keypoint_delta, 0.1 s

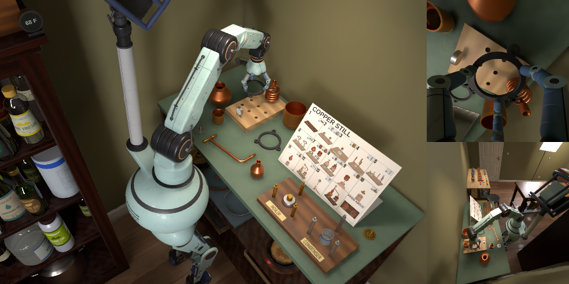R 196 1140 1361, -1 100 1, 81 0 59, 88, tips 0 -50 147, 45 26 147, -46 27 146. Base. Camera 2157, 0 75 66, 100 0 0

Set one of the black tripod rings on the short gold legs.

R510498447513499506485499494t500527494i466480490m534480491 B500500500
